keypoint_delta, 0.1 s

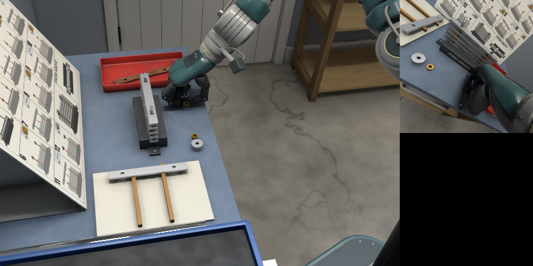R 2 777 853, 0 100 0, -98 0 -21, 14, tips 18 26 106, 17 68 107, 6 43 74, -10 40 66, -22 39 60. Camera 782, 3 72 70, 100 -5 0

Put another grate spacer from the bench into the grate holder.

R499506501505501500496501499t500500500i500500500m500500500r500500500l500501499
